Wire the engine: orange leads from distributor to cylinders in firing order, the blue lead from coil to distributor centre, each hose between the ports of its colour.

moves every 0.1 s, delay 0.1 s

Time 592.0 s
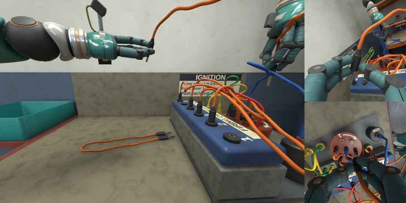C514 R588497327484599494472490405001t500491644i512510647m488508646e618439259 L495484332589496546542548423008t500513645i512488646m488487646e386495258 E496513

R499547500
R500543500
R500532500
R500521500
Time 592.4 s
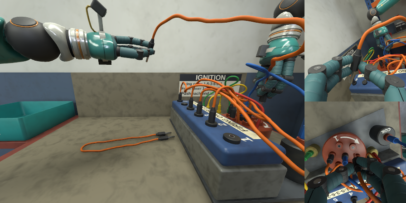C514 R588516327483598493472488405001t500491644i512510647m488508646e620445261 L495484332589496546542548423008t500513645i512488646m488487646e386495258 E496513

R500510500
R500503500
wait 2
R502503499500501501500
R504507498
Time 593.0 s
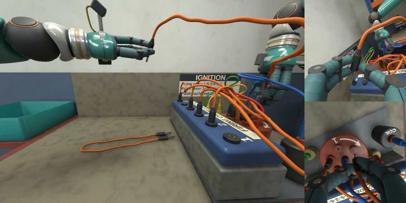C514 R587520327483598494472489405001t500491644i512510647m488508646e620447262 L495484332589496546542548423008t500513645i512488646m488487646e386495258 E496513

R504509499
R501509500
R500510500
R500510500
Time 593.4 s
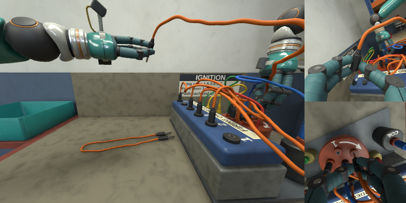C514 R589523327482598494471489405001t500491644i512510647m488508646e621448261 L495484332589496546542548423008t500513645i512488646m488487646e386495258 E496513

R500510500
R499510500
R499513500e498501503
R500514501
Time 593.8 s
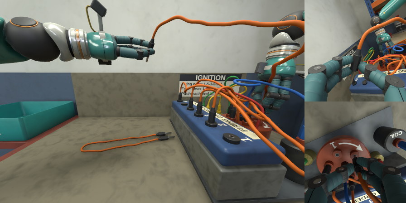C514 R588526327482598494471489405001t500491644i512510647m488508646e621449262 L495484332589496546542548423008t500513645i512488646m488487646e386496258 E496513

R499514500
R499517500
R499520500500500500500
R498522500
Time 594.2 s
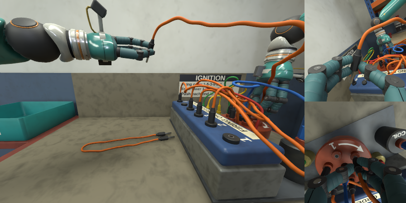C514 R588528328482598494472489405001t500492643i512511646m488508645e620449264 L495484332589496546542548423008t500513645i512488646m488487646e386496259 E496513

hold
R497512500
hold
hold
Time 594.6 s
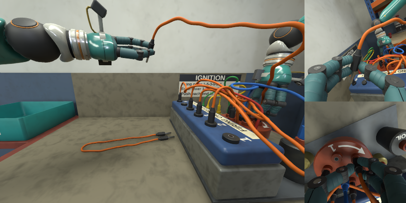C514 R588531328482598494472489405000t500492643i512512646m488508645e620450264 L495484332589496546542548423008t500513645i512488646m488487646e386496259 E496513

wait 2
L500499503
hold
L500499503
hold
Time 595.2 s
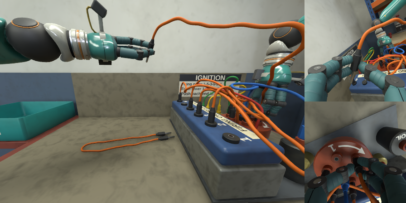C514 R588531328482598494472489405000t500492643i512512646m488508645e620450264 L495484332589496546542548423008t500513645i512488646m488487646e386496259 E496513

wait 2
R498509500
R498505500
R498501499
R499498499
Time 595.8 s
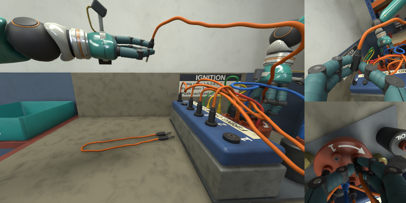C514 R588530327482598494472489405001t500492643i512512646m488508645e620450264 L495484332589496546542548423008t500513645i512488646m488487646e386496259 E496513

hold
hold
R498499500
hold
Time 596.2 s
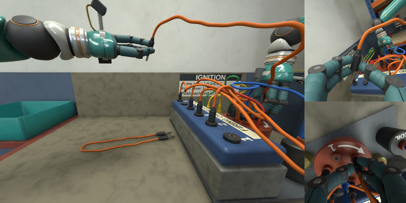C514 R588530327482598494471489405001t500491644i512511647m488507646e620450263 L495483332589496546542548423008t500513645i512488646m488487646e386495259 E496513

hold
R499499500
L500502499
L499503498
hold
L499502500
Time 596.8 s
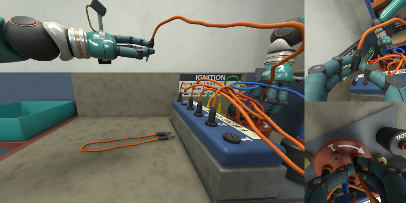C514 R588530327482598494472489405001t500491644i512511647m488507646e620450263 L495484331589496546542548423008t500513645i512488646m488487646e386495258 E496513

hold
hold
R500500500
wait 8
Rt500517491i500483492m500487493
Rt500505497i500494496m500498497
Rt500491501i500506499m500509500
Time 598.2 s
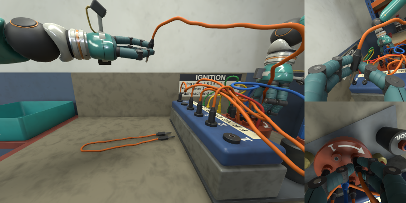C514 R588530327482598494472489405001t500491644i512511647m488508646e620450263 L495484332589496546542548423008t500513645i512488646m488487646e386496258 E496513

Rt500487502i500509500m500512501
Rt500486502i500510501m500513501
Rt500492501i500508501m500513501 L500500499
Ri500503501m500505501
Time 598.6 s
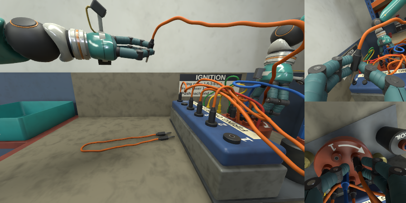C514 R588530327482598494472489405023t500479645i512520646m488519646e620450263 L495484332589496546542548423008t500513645i512488646m488487646e386496258 E496513

Rm500501500
Rt500501500i500499500m500498500
hold
R501495500
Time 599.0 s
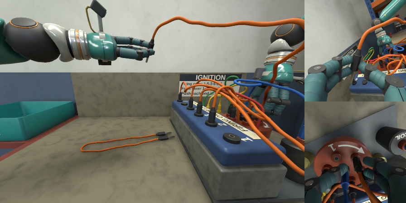C514 R588530327482598494472489405026t500478645i512522647m488522647e620450263 L495484331589496546542548423008t500513645i512488646m488487646e386496258 E496513

R501487499i500499500
R504478498
R509472497
R514465496500499499500
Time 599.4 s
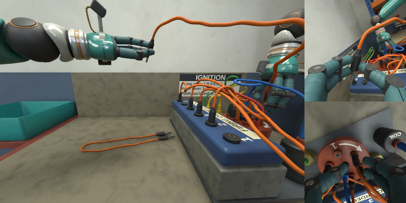C514 R590523327482598494472489405025t500479645i512521647m488521647e621448261 L495484331589496546542548423008t500513645i512488646m488487646e386496258 E496513

R517459496501498498500
R514452499502495495500
R508446502504492493500
R497444508505486491500e487479505
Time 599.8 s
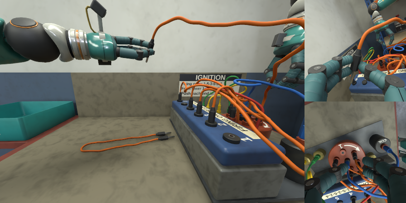C514 R596505326487599496476493403025t500479645i512521647m488521647e623444256 L495484331589496546542548423008t500513645i512488646m488487646e386496258 E496513

R484445515504478491500e477477514
R470452523503471493500e467479525
R460464528502467496500
R452470530502464498500
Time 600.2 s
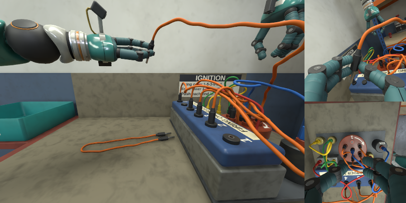C514 R588483333498600500511500401025t500479645i512521647m488521647e614436262 L495485332589496546542548423008t500513645i512488646m488487646e386496258 E496513

R448475529502462499500
R445481525502462501500
R443484519503462502500
R441485511506463503500
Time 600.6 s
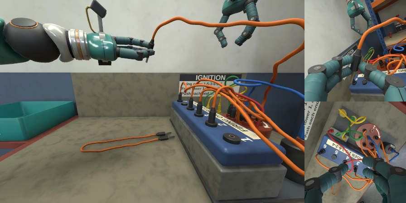C514 R565472345498600501562502421025t500479645i512521647m488521647e594433275 L495484331589496546542548423008t500513645i512488646m488487646e386496258 E496513

R440486503508465505500
R440488495510467506500e489493500
R440491490512469506500e495491497
R440492485513471506500
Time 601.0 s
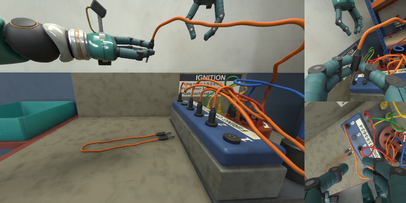C514 R538467345488599511592515464025t500479645i512521647m488521647e583431279 L495484331589496546542548423008t500513645i512488646m488487646e386496258 E496513

R440493482514473506500
R446493482514476505500
R454494484512479504500
R464496488509484503500
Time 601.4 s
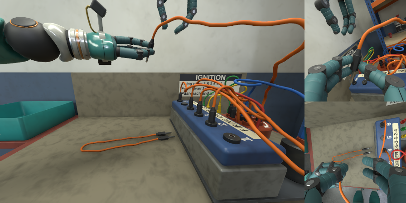C514 R514464339475594523597524505025t500479645i512521647m488521647e583428278 L495484331589496546542548423008t500513645i512488646m488487646e386496258 E496513

R476498493507489502500
R487499497504494501500
hold
R500500500
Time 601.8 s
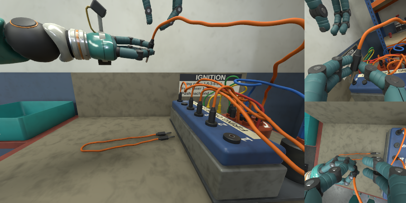C514 R504463336470591527595525521025t500479645i512521647m488521647e581428278 L495484331589496546542548423008t500513645i512488646m488487646e386496258 E496513

hold
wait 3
L500498500
hold
hold
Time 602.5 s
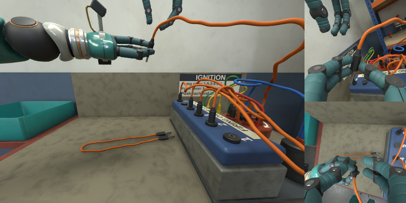C514 R504463336470591527595525521025t500479645i512521647m488521647e581428278 L495484332589496546542548423008t500513645i512488646m488487646e386495258 E496513

hold
R498506495501499499500
R497512490501498498500
R495519485501497496500
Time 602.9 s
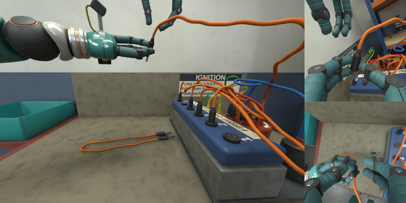C514 R504464335470591528595524522025t500479645i512521647m488521647e581428278 L495484331589496546542548423008t500513645i512488646m488487646e386495258 E496513

R494524482502497495500e502498498
R494525484502497496500e501500500
R494521489501497497500e499501501
R496518496
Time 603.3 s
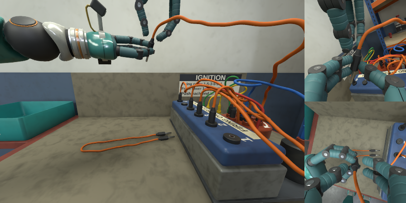C514 R502474328475592529595518526025t500479645i512521647m488521647e583428277 L495484332589496546542548423008t500513645i512488646m488487646e386495258 E496513

R496511500
R498508501
hold
hold
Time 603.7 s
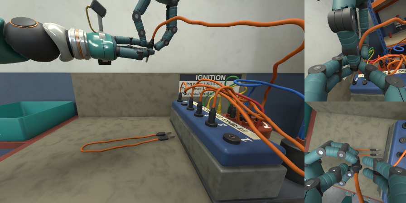C514 R500479328475593528595517527025t500479645i512521647m488521647e582430278 L495484332589496546542548423008t500513645i512488646m488487646e386496258 E496513

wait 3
Rt500504500i500494500m500495500
R501500501
Rt500504500m500495500
Rt500504500i500494500m500495500
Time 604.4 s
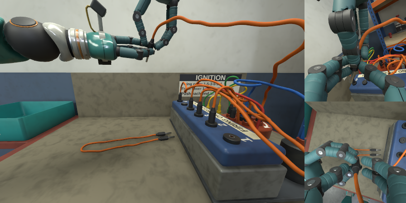C514 R501479328475593529595517527019t500481645i512517647m488518647e582430278 L495484331589496546542548423008t500513645i512488646m488487646e386496258 E496513

Rt500504500i500494500m500495500
Rt500504500i500494500m500495500
Rt500499500i500494500m500495500
Ri500494499m500495500
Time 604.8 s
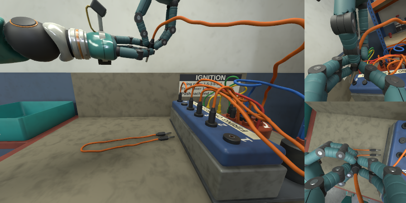C514 R501479328475593528595517527010t500485645i512511647m488513647e582430278 L495484331589496546542548423008t500513645i512488646m488487646e386496258 E496513

Ri500493499m500495500
Rm500494500
Rt500503499i500496498m500498499
Rt500513495i500490495m500492496
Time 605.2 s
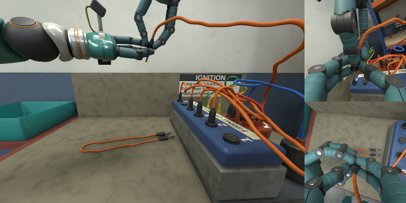C514 R501479328475593529595517527009t500482646i512509648m488509647e582430278 L495484332589496546542548423008t500513645i512488646m488487646e386496258 E496513

Rt500522490i500483491m500486492
Rt500525487i500479489m500482490
Rt500523488
Rt500522489i500479489m500482491
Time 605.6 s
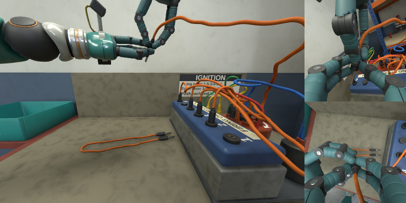C514 R501479328475593529595517527004t500486644i512508647m488507646e582430278 L495484331589496546542548423008t500513645i512488646m488488646e386496258 E496513

hold
hold
Rt500521490
hold
hold
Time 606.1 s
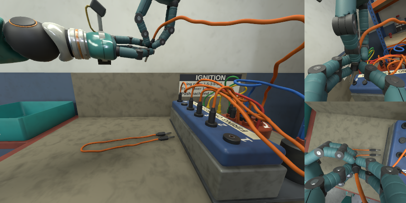C514 R501479328475593529595517527003t500487644i512508647m488507646e582430278 L495484331589496546542548423008t500513645i512488646m488488646e386496258 E496513

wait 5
Lt500492497i500506498m500506498
Lt500499500i500501500m500501500
Lt500501500i500499500m500499500
Lt500503500i500498500m500498500
Rt500520490i500478488 Lt500503500i500496500m500496500
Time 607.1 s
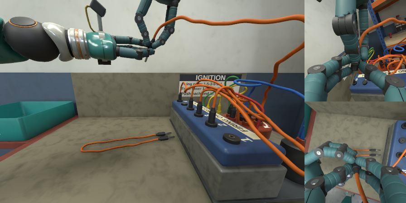C514 R501479328475593529595517527003t500487644i512508647m488507646e582430278 L495484331589496546542548423010t500515646i512487647m488487646e386496258 E496513

L501500500t500507500i500494500m500493500
Li500492500m500492500
Li500492500m500495500
Li500495500m500498500
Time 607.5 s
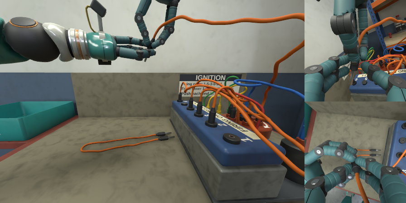C514 R501479328475593529595517527002t500487644i512508647m488506646e582430278 L495484331589496546542548423022t500520646i512482646m488481646e386496258 E496513

Li500499500
L497500499i500501500
L489500495i500502500
L481501491
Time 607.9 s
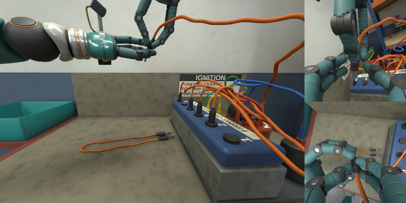C514 R501479328475593529595517527002t500487644i512508647m488506646e582430278 L495484331589496546542548423027t500522646i512478646m488479646e385496258 E496513

L478501490
L482501491
L491500495
hold
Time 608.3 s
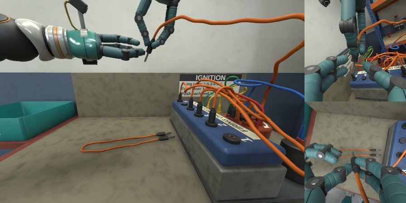C514 R501479328475593529595517527002t500487644i512508647m488506646e582430279 L487484327589496546542548423026t500522646i512479646m488479646e381499251 E496513

hold
hold
R504499504500496496500 L495501498502500502500t500499499i500501500m500501500
R509499509501491493500 L491502496505500505500
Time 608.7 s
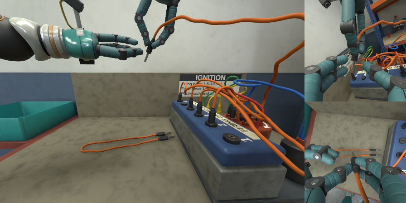C514 R501479328475593528595517527002t500487644i512508647m488506646e582430278 L486484327589496546542548423026t500522646i512479646m488479646e380499250 E496513

R516499516501485488500 L491503496511500512500
R522499522501479483500 L494504498517501519500
R528500527500474480500 L496504499523502525500
R532501531499470478500 L497505499526504529500e495469504
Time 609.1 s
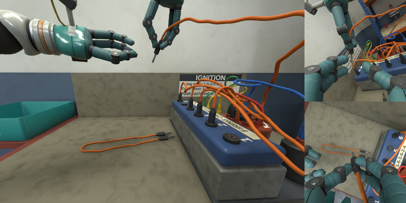C514 R508478334486596525588501547002t500487644i512508647m488506646e579431280 L483485325589505545531566431024t500521645i512480646m488480646e378495248 E496513

R533503532497467478500 L497505499526506530500e498471505
R532506531496466478500 L496505500526508529500e501478505
R531510531494465480500i500477487 L496504500525510529500
R529517530492466482500 L497506500525512529500
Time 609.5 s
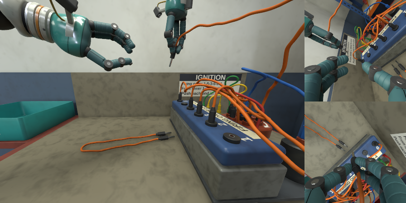C514 R524480349509598519548479585002t500487644i512508647m488506646e568437285 L481488325585529543486593466024t500521645i512480646m488480646e377482251 E496513

R526519526492469485500 L498505500524515529500
R521517522492474488500 L498504500523516528500
R516513516494481492500 L498504500522518527500
R509509510496488495500 L498506500522520527500
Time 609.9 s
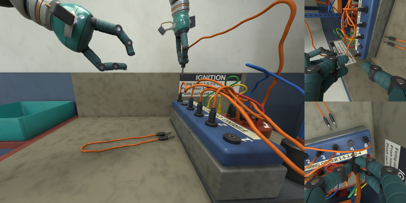C514 R534487358521597513509485598002t500487644i512508647m488506646e561443288 L480490324579548540448585501024t500521645i512480646m488480646e379478254 E496513

R505503504499494497500 L499506500520522527500
R501501501 L499507500519523527500
L500507501517525526500
L501509501515527526500
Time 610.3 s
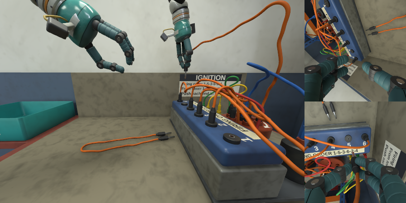C514 R537489361524596512497488599002t500487644i512508647m488506646e558445289 L479493324567567533426552543024t500521645i512480646m488480646e384474260 E496513

L502511502513528526500e521486519
L503514502511529526500
L505518502508530526500
R500499500 L509523504505529526500
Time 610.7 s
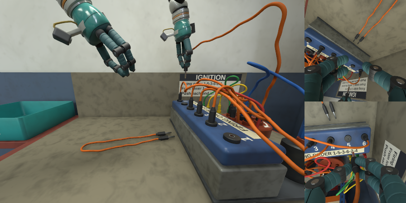C514 R536489361524596513497488599002t500487644i512508647m488506646e558445290 L480498325549584523439514578024t500521645i512480646m488480646e394469268 E496513

L516535507499523526500
L522546508494516525500
L524547509492508522500
L521541508493502518500
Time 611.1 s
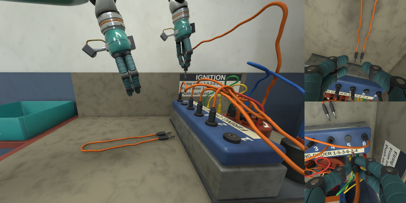C514 R536489361524596513497488599002t500487644i512508647m488506646e558445289 L487516327516598507471498596024t500521645i512480646m488480646e420469282 E496513

L515530505495500512500
L509519503497500507500
L504509502
hold
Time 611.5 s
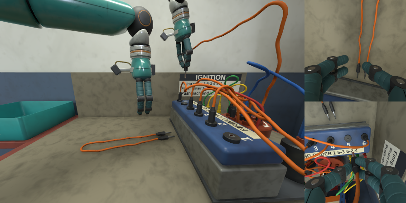C514 R536489361524596513497488599002t500487644i512508647m488506646e558445289 L492527329501600500472500596024t500521645i512480646m488480646e432472285 E496513

hold
hold
R494503499499499500500
R487506497499498500500
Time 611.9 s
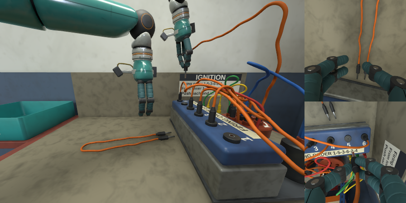C514 R536489361524596513497488599002t500487644i512508647m488506646e558445289 L492528329500600500472500596024t500521645i512480646m488480646e432472285 E496513

R479513496499497499500 L500500500
R476519495499496499500
R482528496 L500500500500500501500
R492534498500499500500t500519491i500476487m500484492
